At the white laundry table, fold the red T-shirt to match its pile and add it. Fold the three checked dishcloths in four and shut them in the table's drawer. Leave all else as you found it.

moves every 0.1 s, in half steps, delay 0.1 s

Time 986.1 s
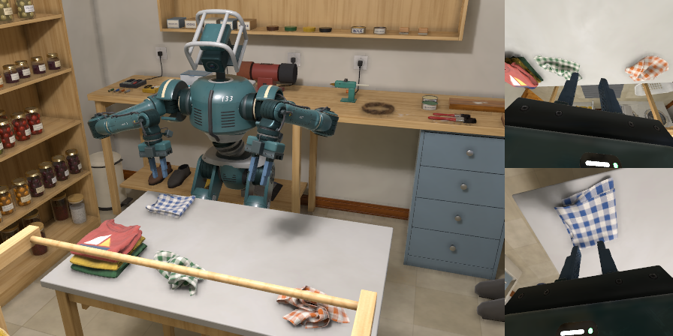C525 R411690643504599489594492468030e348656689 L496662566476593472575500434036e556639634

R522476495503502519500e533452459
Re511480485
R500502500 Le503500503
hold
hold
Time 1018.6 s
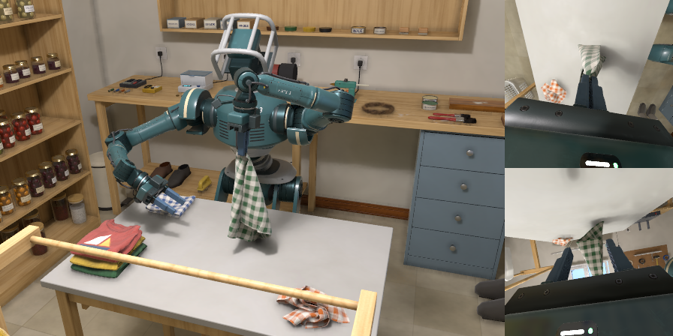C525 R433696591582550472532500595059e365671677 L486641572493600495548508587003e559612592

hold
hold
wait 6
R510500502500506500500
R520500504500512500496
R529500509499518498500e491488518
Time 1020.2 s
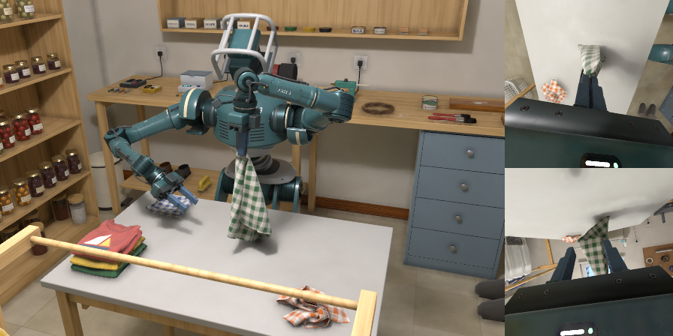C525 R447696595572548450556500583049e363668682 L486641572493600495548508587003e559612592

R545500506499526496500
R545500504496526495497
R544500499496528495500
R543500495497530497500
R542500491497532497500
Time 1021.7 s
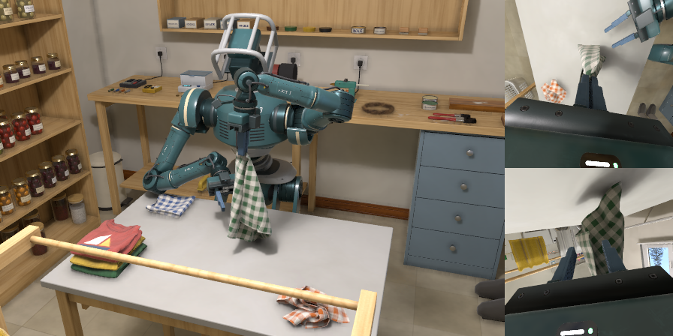C525 R476696589527538412596500530046e399707666 L486641572493600495548508587003e559612592

hold
hold
hold
hold
Re494492492
Re476470475
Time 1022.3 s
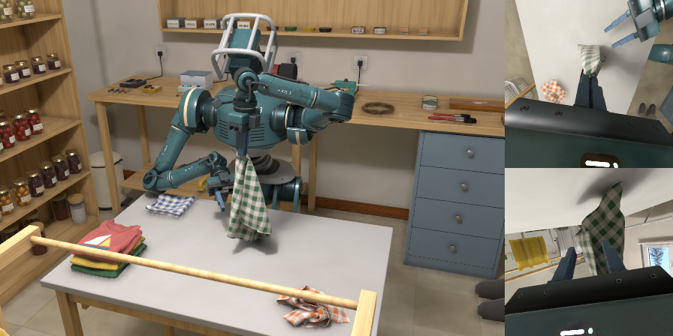C525 R476696589527538411596500529046e399706665 L486641572493600495548508587003e559612592

R501498502e464450460
Re461440454
Re467438455
Re471436456
Re477432457
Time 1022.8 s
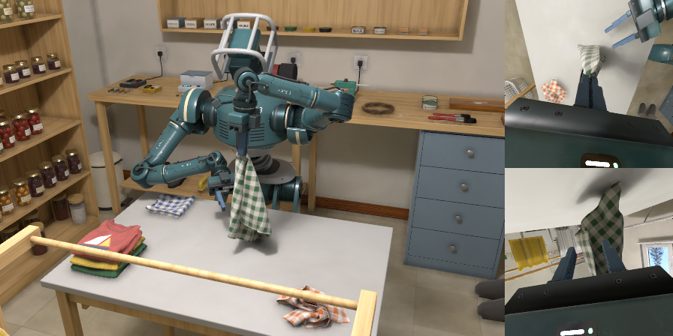C525 R476696589527537411596500529046e390691654 L486641572493600495548508587003e559612592

Re479430457
R503502500e485430458
Re492430460
Re495428463
Re500424463
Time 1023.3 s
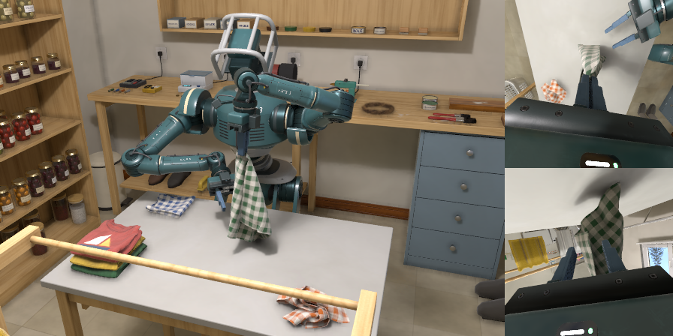C525 R476696589527537411596500529046e387673643 L486641572493600495548508587003e559612592

Re506422464
Re506440474
hold
hold
R500500500500498500500
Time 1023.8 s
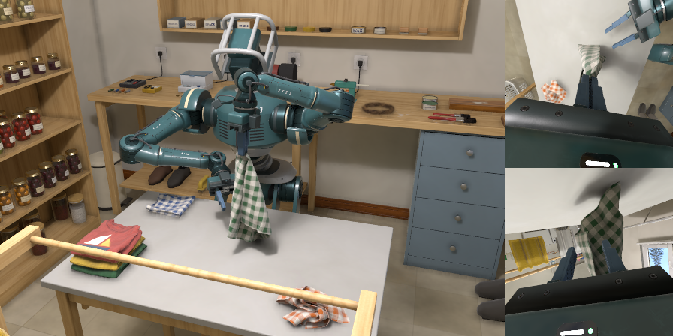C525 R476696589527537411596500529046e388661638 L486641572493600495548508587003e559612592

hold
hold
hold
R504506480501500502496
R510510463
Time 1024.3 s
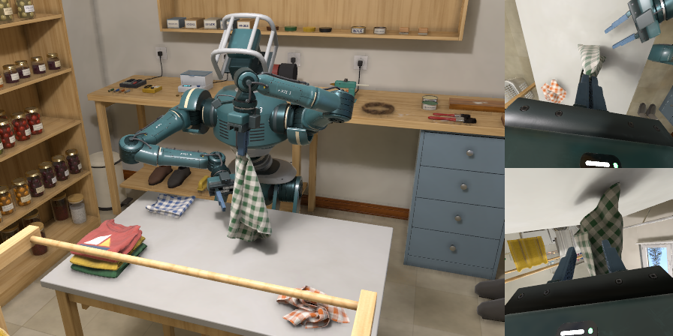C525 R476697588527538412596500530042e388661638 L486641572493600495548508587003e559612592

R512512453503500500500
R512514453504500502500e518494484
R512514453504500502500e520490483
R511512457
R506508474
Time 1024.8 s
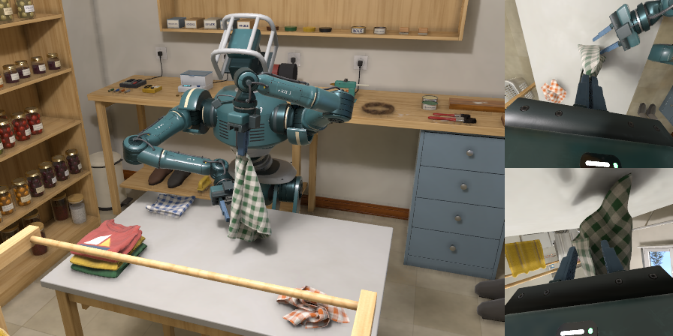C525 R480700575527540412596500530042e393660634 L486641572493600495548508587003e559612592

R502504490
hold
hold
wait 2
R500500500500500500486
hold
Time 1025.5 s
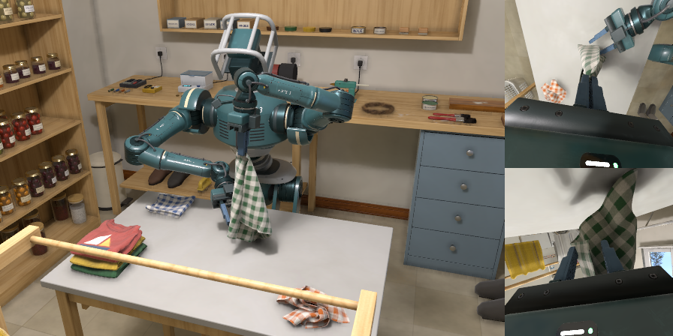C525 R480701574527540413596500530034e393661634 L486641572493600495548508587003e559612592

hold
hold
hold
hold
R500500500500500500490
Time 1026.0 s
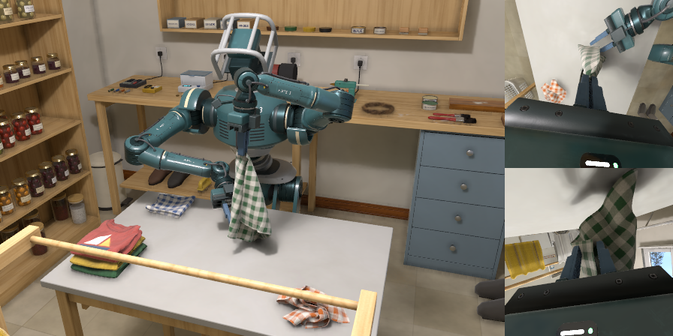C525 R480701574527540413596500530028e393661634 L486641572493600495548508587003e559612592

R500500500500500500490
R500500500500500500490
R500500500500500500494
hold
hold
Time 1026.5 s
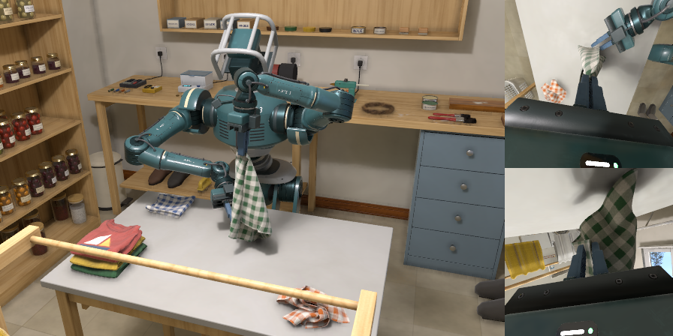C525 R480701574527540413596500530012e393661634 L486641572493600495548508587003e559612592

R500500500500500500494
R500500500500500500494
R500500500500500500495
hold
hold
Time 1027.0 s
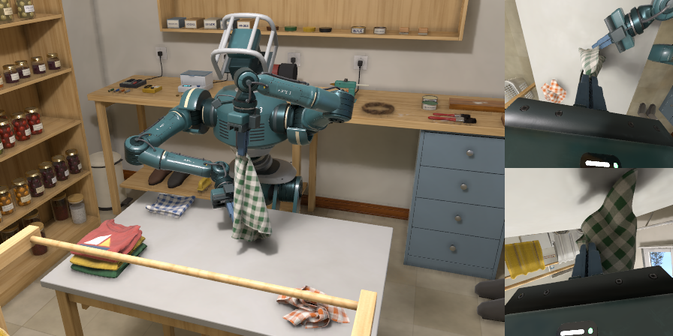C525 R480701574527540413596500530002e393661634 L486641572493600495548508587003e559612592

hold
hold
hold
hold
hold
hold
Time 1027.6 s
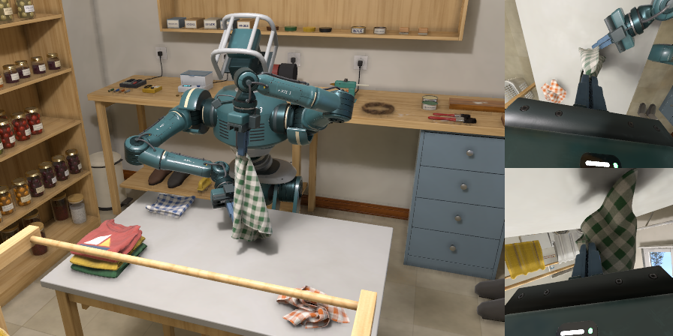C525 R480701574527540413596500530002e393661634 L486641572493600495548508587003e559612592

hold
R491494502504496502500 L499498498500500503500
R480490504508492504500 L500494497501500504500
R467482504510490505500 L499492496501498507500
R461480507511488507500 L498492494502498509500
R456474506512484508500e453432532 L496492493503498513500
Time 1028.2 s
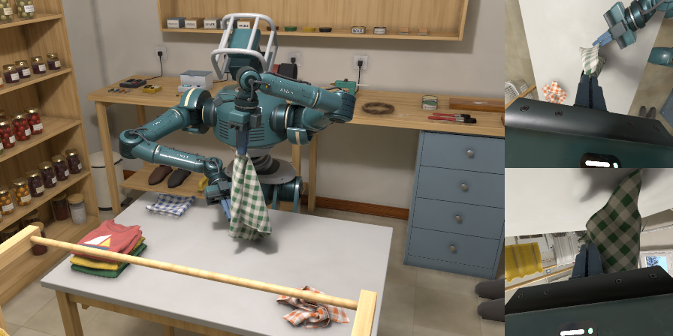C525 R474697575531547417593501536002e386653638 L486640571488599496547510588003e561613592

R453472506513482510500e457420536 L498490491503498516500
R450468506512482511500 L498492491503498516500
R450466506509482511500 L496494493503498516500
R450468506509484511500 L498498491503498516500
R450466506508484512500 L497498490503498516500
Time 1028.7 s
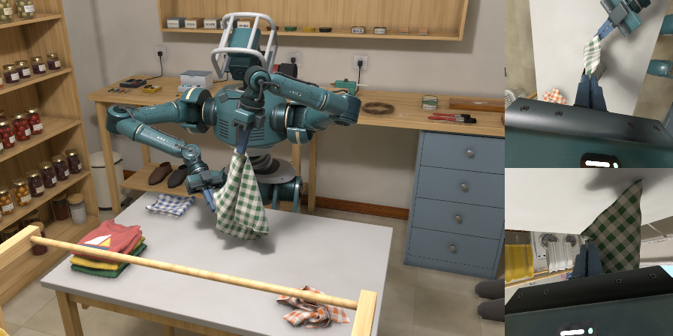C525 R461689577539558428586505551002e376633648 L485638568474596498543513589003e565615592

R449466504506484516500 L497500490503498516500
R449464504507486520500 L495502488503498519500
R447462503507486523500e517408541 L495504488504498520500
R449460502506488526500e512432539 L495502488504498520500
R449458502508488528500e500464534 L494504490506498519500
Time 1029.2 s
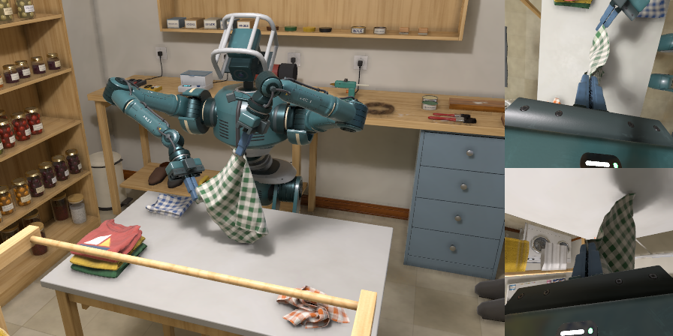C525 R447679578536569437577516562002e377611660 L484639566458591501539517590003e570621591

R452458502509486529500e489490525 L494504490504498520500
R457460502509486529500e490498519 L495506488504498520500
R462458501508486528500e498492513 L495506488504498520500
R466454500509484526500e504486507 L494506490506498519500
R469454500509484523500e508484504 L494506490506498519500
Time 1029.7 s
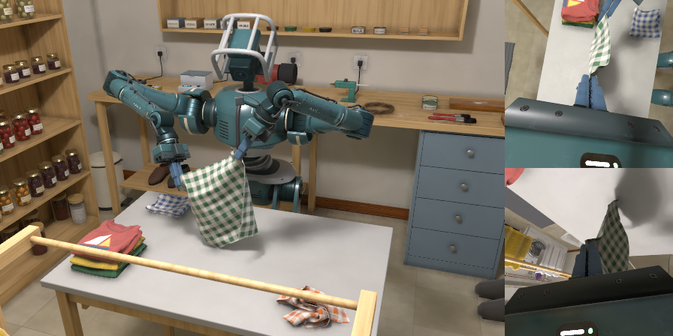C525 R435667578525581447562528573002e376608665 L482640563442581504534520592003e575627592

R472452498509484523500e513482500 L494508490506498519500
R471450496509484523500e515482496 L495508488506498519500
R473446496509484523500e519480492 L495510488504498520500
R475446495511484522500e522478489 L494510490503498519500
R479450494511486522500 L494510490504498517500
